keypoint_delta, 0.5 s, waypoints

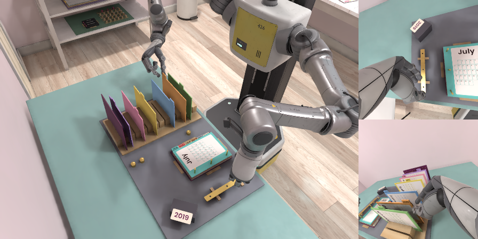R -75 716 898, 44 57 -69, -85 0 -53, 0, tips 17 38 134, 17 62 135, 7 47 80, -11 44 71. L 203 759 471, 24 83 50, 34 -56 76, 32, tips 15 -27 134, 25 -75 135, 7 -75 135, -11 -44 71. Base. Camera 853, 0 75 67, 100 -1 0

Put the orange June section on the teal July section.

R511506479505499504498499498t500500500i500500500m500500500r500500500 L500500500501497504498502497t500500500i500500500m500499500r500500500 B500500500
